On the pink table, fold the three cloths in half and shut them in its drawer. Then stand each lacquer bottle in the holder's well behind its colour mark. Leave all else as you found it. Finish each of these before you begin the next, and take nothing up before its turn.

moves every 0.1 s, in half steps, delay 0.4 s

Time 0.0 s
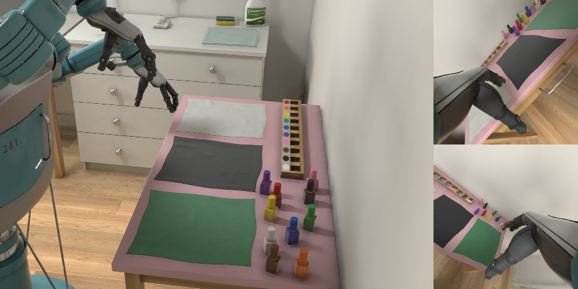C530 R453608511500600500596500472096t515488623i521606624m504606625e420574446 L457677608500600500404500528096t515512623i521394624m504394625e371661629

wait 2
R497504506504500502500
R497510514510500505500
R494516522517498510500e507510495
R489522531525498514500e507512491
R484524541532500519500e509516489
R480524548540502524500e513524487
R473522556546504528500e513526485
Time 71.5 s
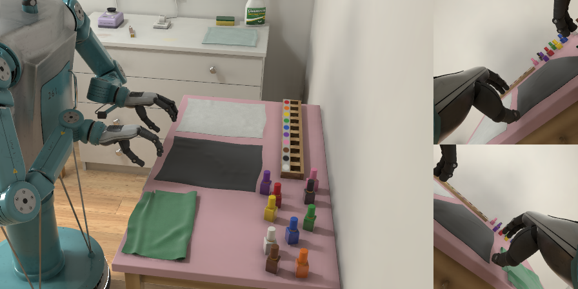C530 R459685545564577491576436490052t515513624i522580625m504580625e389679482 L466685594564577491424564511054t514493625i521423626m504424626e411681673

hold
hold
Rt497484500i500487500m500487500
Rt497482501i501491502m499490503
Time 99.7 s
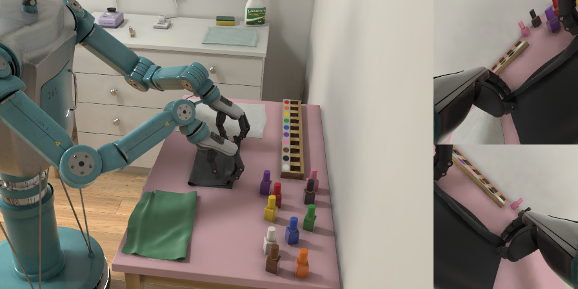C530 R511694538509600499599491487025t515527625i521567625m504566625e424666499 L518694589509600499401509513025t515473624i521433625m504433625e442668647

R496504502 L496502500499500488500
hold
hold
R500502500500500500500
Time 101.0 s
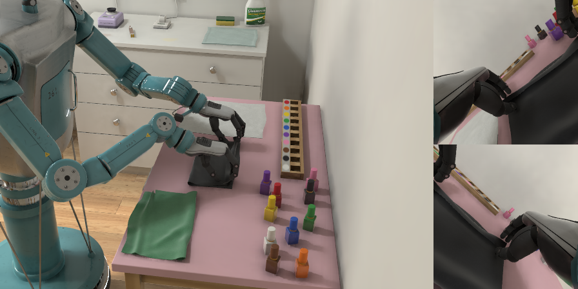C530 R511695539538593496592462490024t515528624i521566626m504566625e415672496 L518695588538593495409538514023t515472625i521434625m504434625e434675652

R529500511500490498500 L527500488498510498500
R527500510500488498500 L525500486498510498500
R527500508500488496500 L525500486498510498500
R525500508500488496500 L523500486500510498500
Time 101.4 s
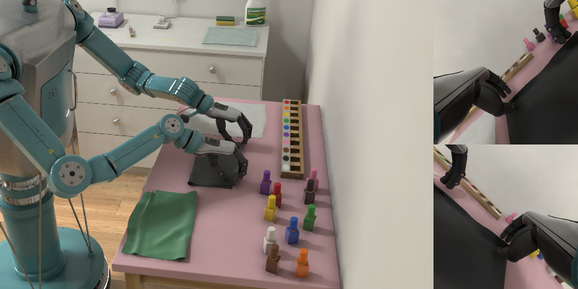C530 R516695540539592498592461495024t515528624i521566626m504566625e418670497 L522695586538592493410539518023t515472625i521434625m504434625e437673651

R523500510500490496500 L521500488500510496500
R519500510500490498500 L517500489498508496500
R515502507500492498500 L513500491498506498500
L509500495
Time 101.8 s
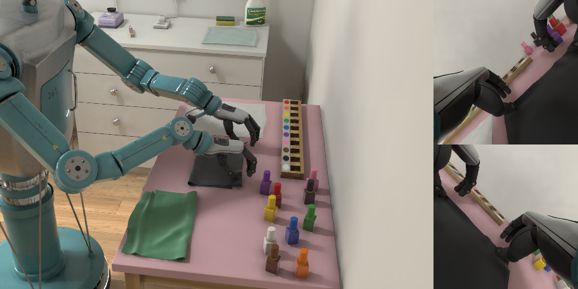C530 R523695543541591502591459503024t515528624i521566626m504566625e422668498 L529695583539591489412541525023t515472625i521434625m504434625e440671649

R502500500 L504500498
hold
hold
R500480500499504506500t500497500i500503499m500503500 L498480500501496506500t500502500i500498500m500497500
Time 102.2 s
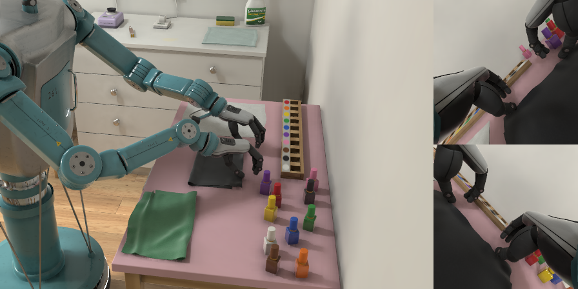C530 R527695545542591504590458509024t515528624i521566626m504566625e424666499 L532695581540591486414542529023t515472625i521434625m504434625e442669648

R498460498499508514500t500491500i500509499m500509500e522472496 L498462502503492512500t500508500i500492500m500492500e522474498
R494454497500510520500t500486500i500514500m500514500 L496456504504490518500t500513500i500487500m500487500
R492464495500514522500t500483500i500517500m500516500 L493464505506488523500t500517500i500484500m500484500
R491468493500514524500t500486500i500514500m500513500 L491468507506488525500t500515500i500485500m500485500
R487472489500516526500m500508500 L491472509506488525500
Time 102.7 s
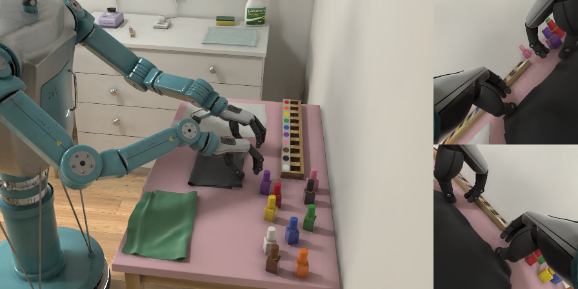C530 R527694545541591504591459508025t515527624i521566626m504567625e425665500 L532694581539591487413541529024t515473625i521434625m504434625e443668647

R485478487500516526500 L489478511506488525500
R487484485502514524500 L487484511506488523500
R487490485502512520500 L489490511504490520500
R489496485501510516500 L491494511505492516500
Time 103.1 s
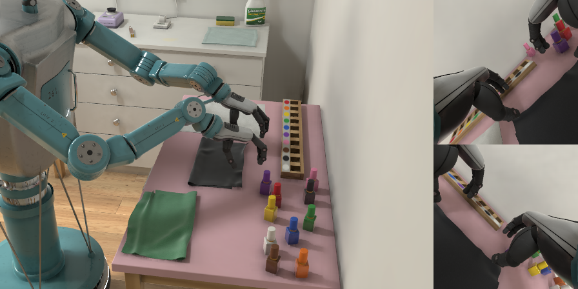C530 R525687544529596501596471501056t515512624i521582625m504582625e430658501 L531686582528596492407529523054t515487625i521419625m504419625e448661645

R495498491
R498498496 L498498502502498504500
hold
hold
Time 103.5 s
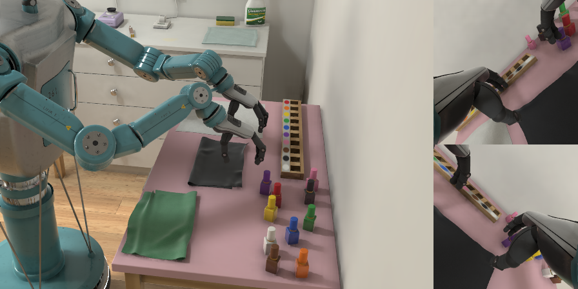C530 R522682541511599500599489490067t515506624i521588625m504588625e434654503 L528682584511599498402511516067t515494625i521412625m504412625e451657642

hold
hold
hold
L500500498
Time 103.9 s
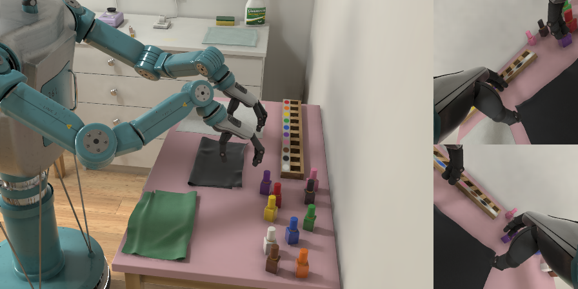C530 R520682539506600500599494487067t515506624i521588625m504588625e434653503 L526682586505600500401505513068t515494625i521412625m504412625e452655641

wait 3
B500502500
B500510500
B500522500
L502502504 B500535500
B500545500
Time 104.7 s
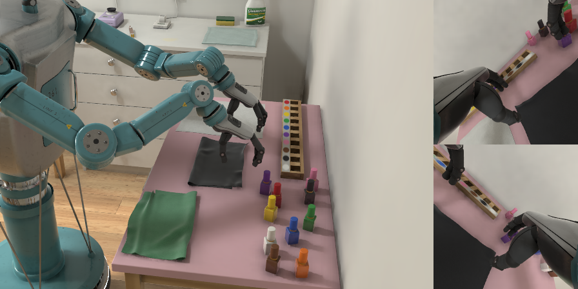C530 R520682539506600500599494487067t515506624i521588625m504588625e434653503 L526682585505600500401505513068t515494625i521412625m504412625e452655641

B500552499
B500558499
B500562499
B500563500
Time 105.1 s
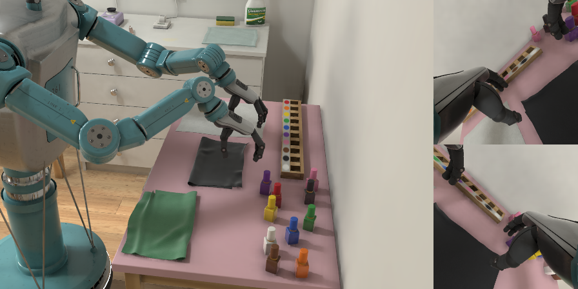C530 R522682548506600500599494487067t515506624i521588625m504588625e435653511 L528682594505600500401505513068t515494625i521412625m504412625e453655649

B500562500
B500559500
B500554499
B500546499
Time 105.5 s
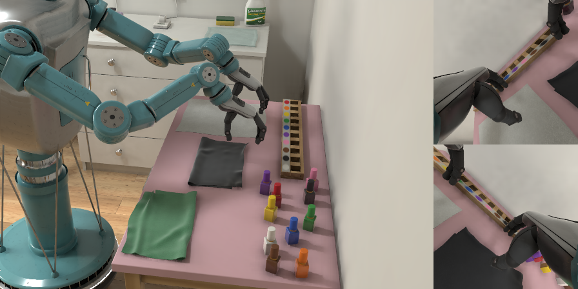C530 R525682573506600500599494487067t515506624i521588625m504588625e439653536 L531682619505600500401505513068t515494625i521412625m504412625e457655674

B500537500
B500526500
B500515500
hold
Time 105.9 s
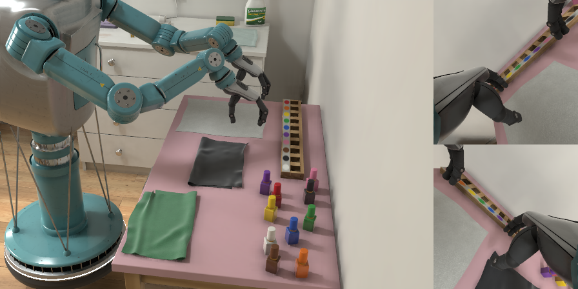C530 R529682599506600499599494487067t515506624i521588625m504588625e442653563 L535682645505600500401505513068t515494625i521412625m504412625e461655700

hold
R502516498500500502500 L502516500500500502500 B500500500
R504532498500500504500 L504532504
R506544499502500504500 L505544507502500504500
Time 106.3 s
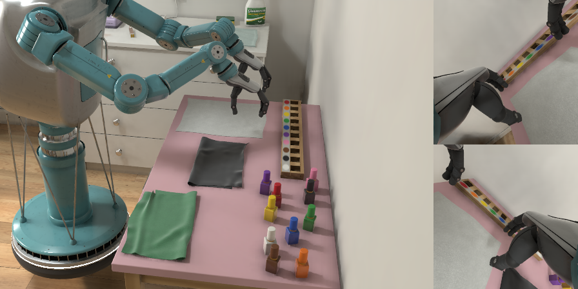C530 R530682611506600499599494487067t515506624i521588625m504588625e444653575 L537682658505600499401505513068t515494625i521412625m504412625e462655713

R506548497502500504500 L508546505502500504500
R504546496502500504500 L506546503500500504500
R504538498500500504500 L506540505500500504500
R502528498 L504528504
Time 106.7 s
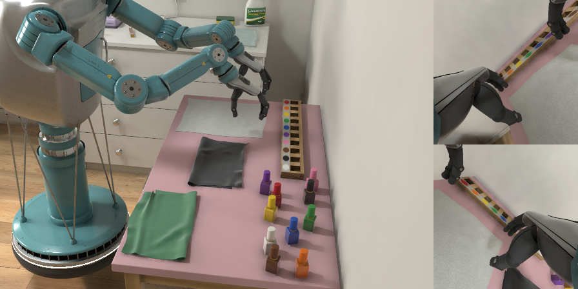C530 R531685611504600499599496487067t515506624i521588625m504588625e444653576 L537685658504600499401504513068t515494625i521412625m504412625e462656713

R500520500 L500518500
R500512500 L498514500
R500508500 L500510500
R500508500 L500506500
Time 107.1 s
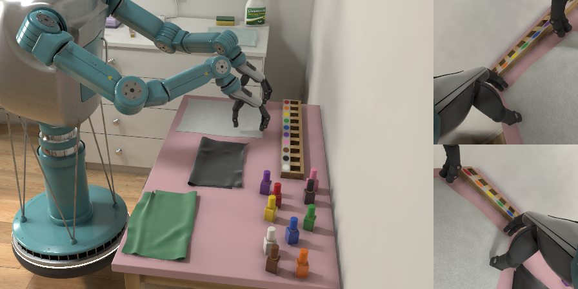C530 R532695610501600500599499487067t515506624i521588625m504588625e443655578 L538695659500600500401500513068t515494625i521412625m504412625e461658712

L500508500
R500506500
hold
Lt500500499
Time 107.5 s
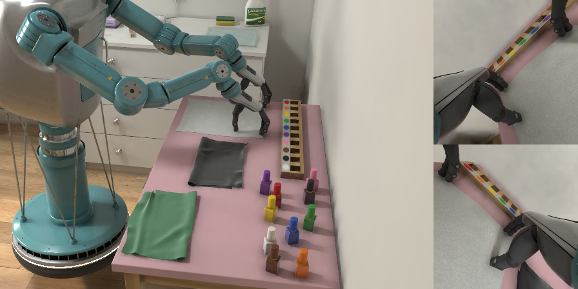C530 R532698610501600500599499487067t515506624i521588625m504588625e443656579 L538697659501600500401501514068t515494625i521412625m504412625e460659711

Rm501501500
Rt500505500i500496500m501497500 Lt500498500i500503500m500503500
Rt500507500i500494500m500495500 Lt500493500i500505500m500505500
Ri500494500
Ri500495500m500495500 Li500505500m500505500
Rt500506500i500495500m500495500 Lt500494500i500505500m500505500
Rt500506500i500495500m500495500 Lt500494500i500505500
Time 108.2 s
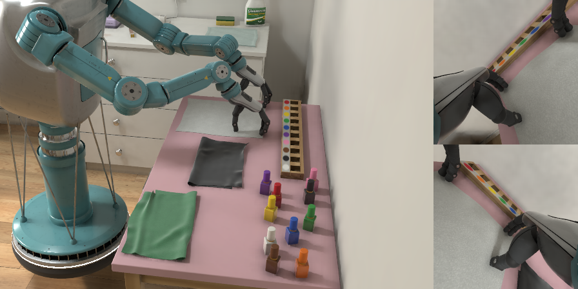C530 R532698610501600500599499487067t515506624i521588625m504588625e443656579 L538698659501600500401501513068t515495624i521412625m504412625e460659711

Ri500495500m500495500 Li500505500m500505500
Rt500506500i500495500m500495500 Lt500495500i500505500m500505500
Ri500495500m500495500 Lt500495500i500505500m500505500
Rt500506500i500495500m500495500 Lt500495500i500505500m500505500
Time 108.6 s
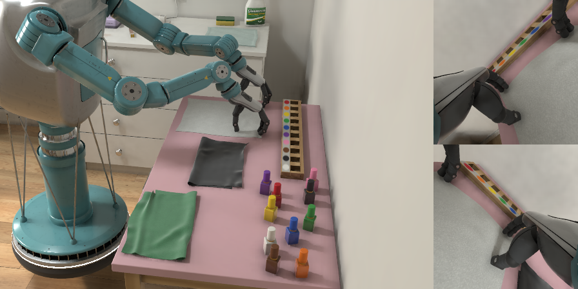C530 R532698610501600500599499487059t515509624i521580625m504584625e443656579 L538697659501600500401501514061t515492624i521417625m504415625e460659711

Ri500495500m500495500 Lt500495500i500505500m500505500
Ri500495500m500495500 Li500505500m500505500
Rt501506500i500495500m500495500 Lt500495500i500505500m500505500
Ri500495500m500495500 Li500506500m500505500
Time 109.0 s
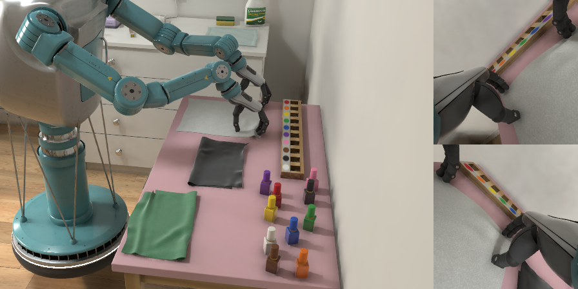C530 R532698610501600500599499487052t515511624i521575625m504581625e443656579 L538697659501600500401501514055t515489624i521420626m504418625e460659711

Ri500494500m500495500 Lt501495500m500505500
Rt500506500i500494500m500495500 Lt501495500i500501499m500505500
Ri500493499m500495500 Lt500495500m500505500
Rt500505500i500498499m500495500 Lm500505500
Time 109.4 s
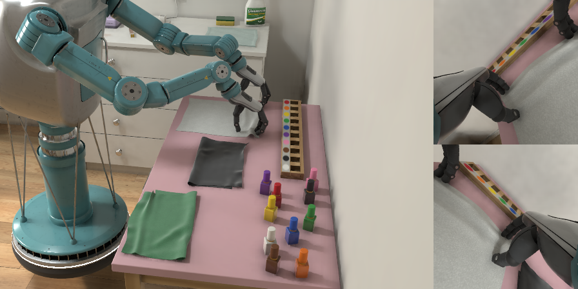C530 R532698610501600500599499487046t515513624i521571626m504576625e443656579 L538697659501600500401501513051t515488624i521422626m504423625e460659711

Rt500505500m500495500 Lt500495500m500505500
Rt500505500m500495500 Lt500495500m500501500
Rt500505500m500495500 Lt500495500
Rt500506500m500495500 Lt500495500
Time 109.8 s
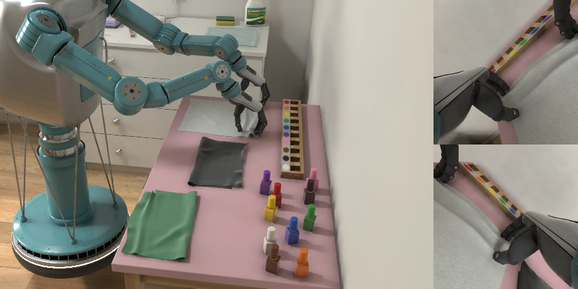C530 R532698610502600500599498487036t515518624i521568626m504570625e443656579 L538697659501600500401501514045t515485624i521423625m504428625e460659711

Rt500507500m500494500 Lt500495500
Rt500502499m500494499 Lt500494500
Rt500502499m500494499
Rm500494499 Lt501492499i500503500m500503499
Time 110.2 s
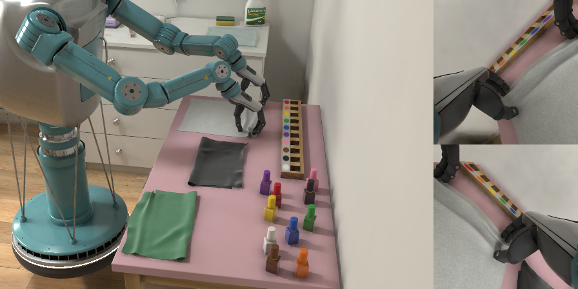C530 R532698610501600500599499487031t515520625i521567625m504564626e443656579 L538697659501600500401501514042t515482624i521423625m504428626e460659711

Rm500495500 Lt502476494i499514498m501509497
Rm500495500 Lt504463487i499523495m501514496
Rm500494500 Lt504462484i499523493m501514496
Rt501515497i500492498m501495498 Lt503476489i500518494m500511497
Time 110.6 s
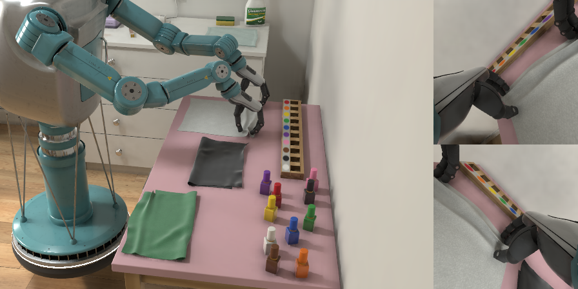C530 R532698611501600500599499487028t515520624i521567625m504559625e443656579 L538697659501600500401501514041t515481625i521423625m504427626e460659711

Rt503530491i499482494m501491495 Lt502486494i500514495m500509498
Rt504539484i499475490m501488492 Lt502486494i500515495m500510497
Rt504528487m501489494 Lt502484492i499514495m500511497
Rt503523489i499485494m501490495 Lt502482490i499514495m500512496
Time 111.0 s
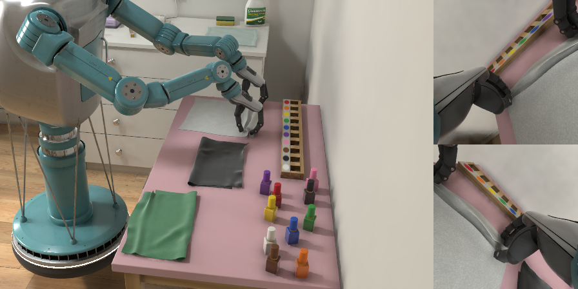C530 R532698611501600500599499487024t515521624i521567625m504554626e443656579 L538698659500600500401500513000t517451616i520440622m505439622e460659711

Rt503523489i499484494m500489496 Lt502480489i499515494m500512496
Rt502524488i500483493m498488495 Lt503479489i499516493m501511496
Rt503526487i501481492m499487494 Li499517492
Rt502527487i500480491m501488494 Lt504479488i499518492m501510496
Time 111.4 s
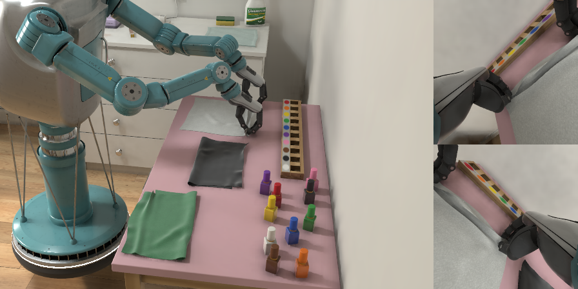C530 R532698610501600500599499487000t517541620i521555622m505549623e443657579 L538698659501600500401501514000t517451618i521444622m504442623e460659711

Rt502527486m501488494 Li499519491
Rt502528486i499479490 Lt504480488i500520491
Rt503529485i500478490 Lm500508496
Ri500478489m501489493 Lt504482490
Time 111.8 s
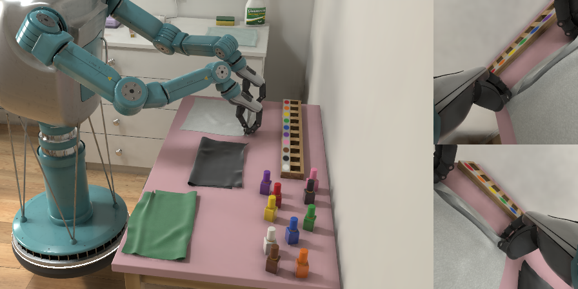C530 R532698610501600500599499487000t518541621i522554623m504545623e443657579 L538698659501600500401501513000t515448618i520443623m505449622e460659711

Lt501512507i501499502m500499503
Rt502530484i499477489 Lm501500503
Lt502510506i502501501m501501502
Ri499477488 Lt500508505i501504500m500502501
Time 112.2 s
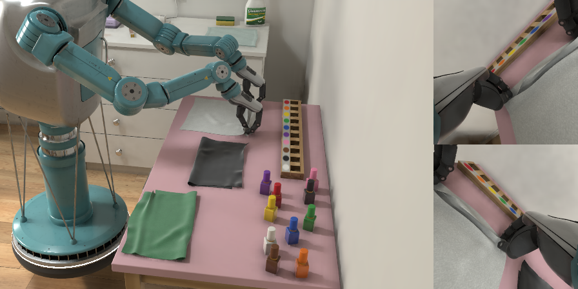C530 R532698610501600500599499487000t518541622i521554624m505545624e443656579 L538698659501600500401501514000t514445617i520445623m504451622e460659711

Rt503531483i499476488 Li500505500m500502501
Lt500506504i500506500
R502502500 L502502500500500500500t500505503i499508499m501500500
Li499509498
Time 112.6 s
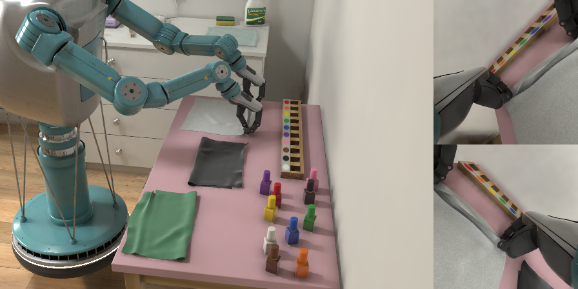C530 R532698610501600500599499487000t517541622i520554624m504544624e443656579 L538697659501600500401501514000t515448620i521443625m504452624e460659711

Lt501497498i498513495m501504498
Lt503480490i497524490m501509495
Lt505468481i495532484m501513492
Lt505468481i496533483m501513492
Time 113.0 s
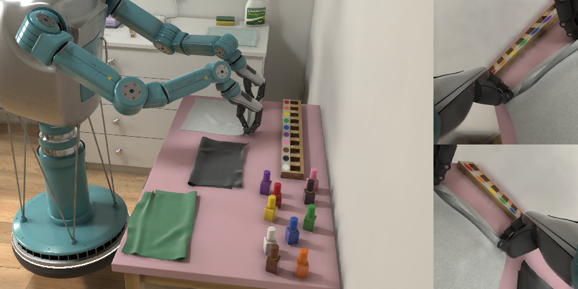C530 R532698610501600500599499487000t518541622i521553625m504544624e443656579 L538697659501600500401501514000t515449623i522444627m504453626e460659711

hold
Li495529484
hold
hold
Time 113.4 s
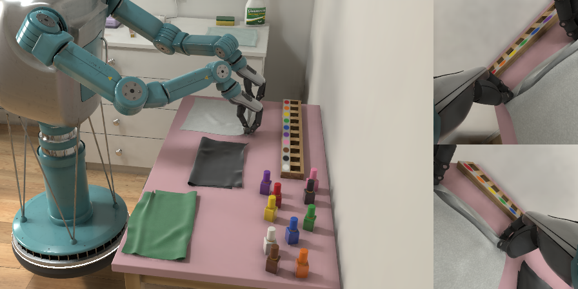C530 R532698610501600500599499487000t518541622i521553625m504544624e443656579 L539697659501600500401501514000t515448622i522445627m504454625e460659711

hold
Li495527485
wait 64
L498498500
L498492502
L498488502
L498486502500500502500
L498486502
L500488502
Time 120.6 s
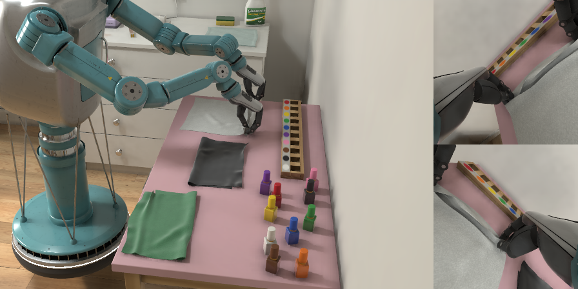C530 R532698610501600500599499487000t518541622i521553625m504544624e443656579 L538697659501600500401501514000t514446622i523449626m504454625e460659711

L500494500
hold
hold
hold
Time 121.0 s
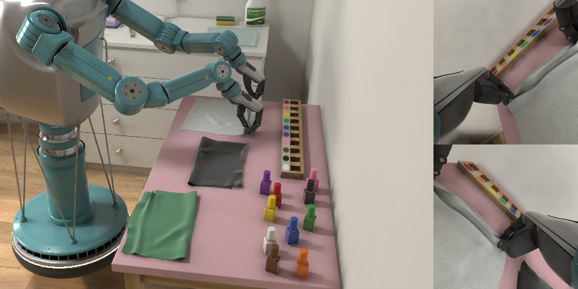C530 R532698610501600500599499487000t518541622i521553625m504544624e443656579 L538694659500600500401500514000t514446622i523449626m504454625e461658712

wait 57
L500496498500498500500t505475485i495524487m501509494
L498494496t503496496i498508495m500494500
L499496494t501523503i500487500m499481501
L499500494t500536504i500479500m500475501
L498500496t500535505m500479502
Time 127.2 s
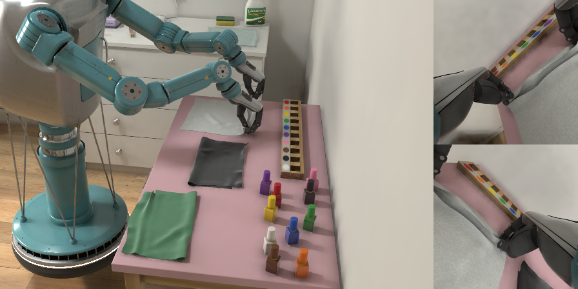C530 R532698610501600500599499487000t518541622i521553625m504544624e443656579 L538694659500600500401500514000t514446622i523449626m504454625e461658712

Lt500522501i498486500m501486500
L498500498
Lm500496500
L500502500t500501500
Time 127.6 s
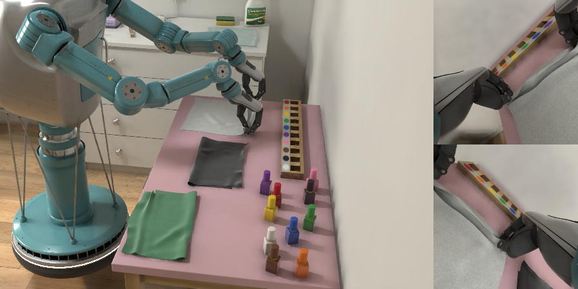C530 R532698610501600500599499487000t518541622i521553625m504544624e443656579 L537693658500600500401500513000t515450621i523443625m504445624e461658711

L502504500
hold
L500502500
L500502500
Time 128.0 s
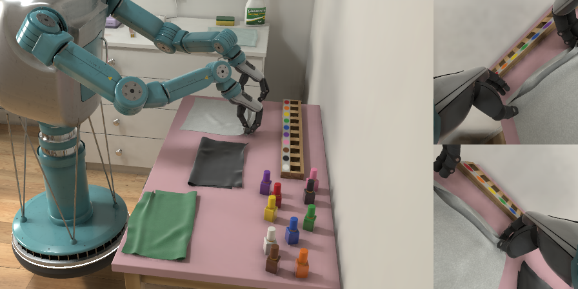C530 R532698610501600500599499487000t518541622i521553625m504544624e443656579 L537693658500600500401500513041t515481624i521425626m504425625e461658711

L500506500
L500508500
L500510498
L500510500
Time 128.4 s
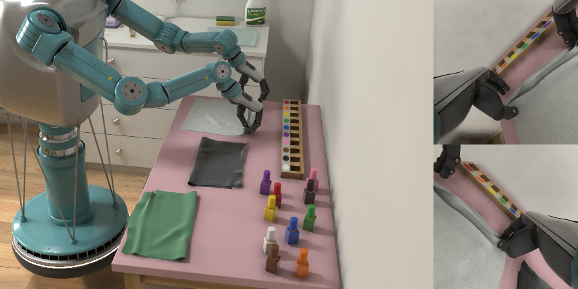C530 R532698610501600500599499487000t518541622i521553625m504544624e443656579 L537693658500600500401500513042t515482624i521425626m504425626e461658711

L500510500
L502510500
L500510500
L500508500
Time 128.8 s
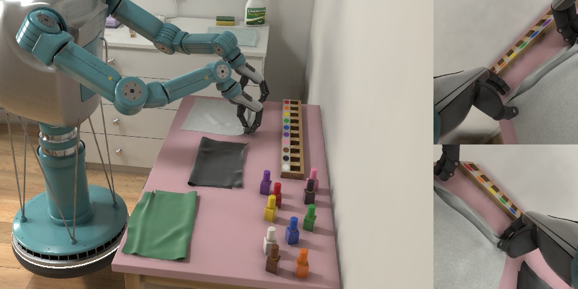C530 R532698610501600500599499487000t518541622i521553625m504544624e443656579 L537695658500600500401500513042t515482624i521425626m504425626e460658711

L500506500
L500506500
hold
hold
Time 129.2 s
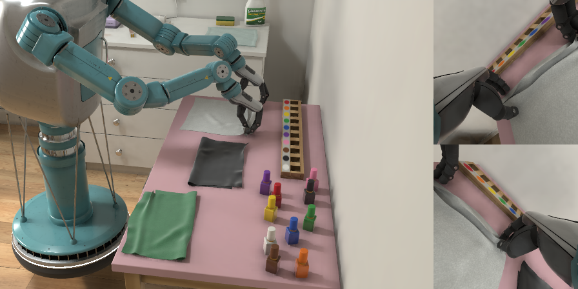C530 R532698610501600500599499487000t518541622i521553625m504544624e443656579 L537697658500600500401500513042t515482624i521425626m504425626e460659711

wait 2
Lt500495500i500506500m500505500
L502502500
Lt500495500i500506500m500506500
Lt500495500i500507500m500506500
Li500507500m500506500
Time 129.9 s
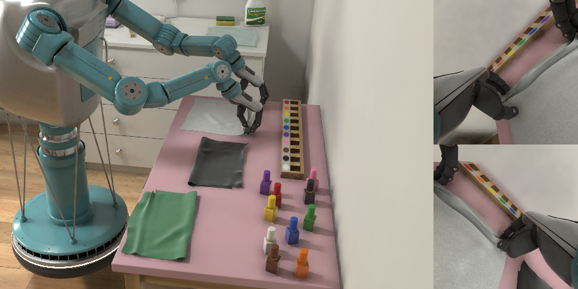C530 R532698610501600500599499487000t518541622i521553625m504544624e443656579 L537697658500600500401500513042t515481624i521425626m504425626e460659711

Lt500495500i500507500m500506500
Lt500495500i500508499m500506500
Lt500495500i500508499m500506500
Lt500494500i500508500m500506500
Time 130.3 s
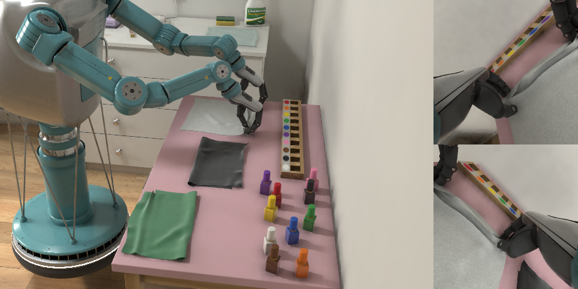C530 R532698610501600500599499487000t518541622i521553625m504544624e443656579 L537697658500600500401500513030t515477625i521431626m504433626e460659711

Lt500494500i500506500m500506500
Lt500493499i500507499m500506499
Lt500493499i500508499m500506499
Lt500493500m500506500
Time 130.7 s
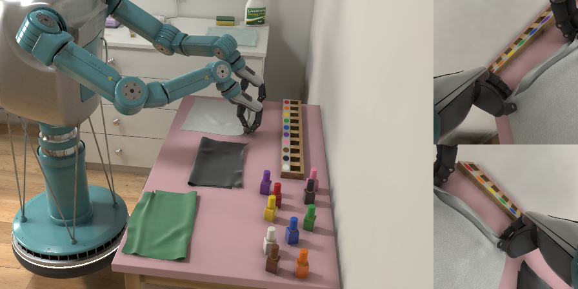C530 R532698610501600500599499487000t518541622i521553625m504544624e443656579 L537697658500600500401500513019t515473625i521440626m504440626e460659711

Lt500498499i500505499
Li500505499m500505500
Lt501487497i499506498m500503498
Lt503472490i498514493m501507495
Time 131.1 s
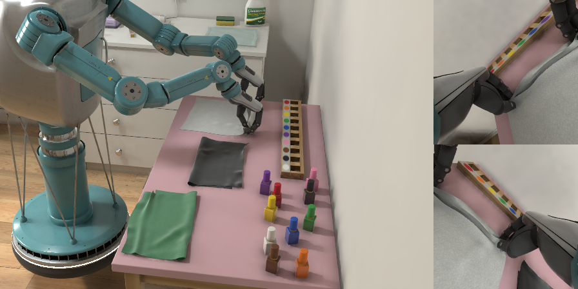C530 R532698610501600500599499487000t518541622i521553625m504544624e443656579 L537697658500600500401500513008t515469625i521447626m504447625e460659711

Lt505460482i497522488m501510493
Lt505459479i497525486m501512493
Lm500513492
hold
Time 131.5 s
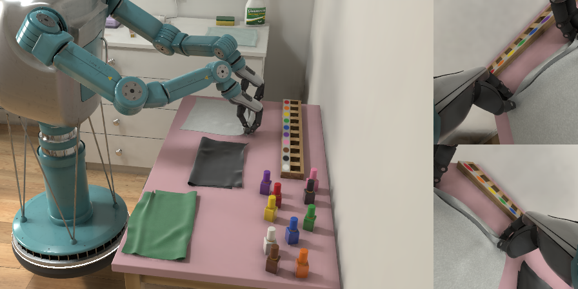C530 R532698610501600500599499487000t518541622i521553625m504544624e443656579 L537697658500600500401500513002t515467625i521451625m504451625e460659711

Lt506460479i497527486
hold
Lt506459478i497527485m501514492
Li497526485
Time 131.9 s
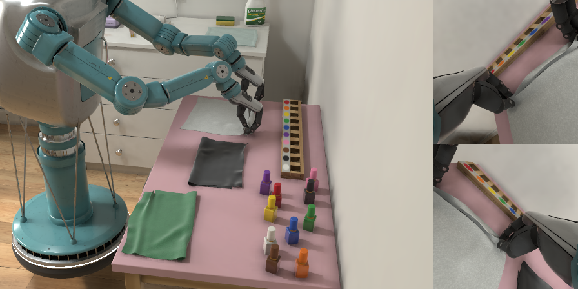C530 R532698610501600500599499487000t518541622i521553625m504544624e443656579 L537697658500600500401500513000t515465625i521450625m504450625e460659711

hold
hold
hold
hold
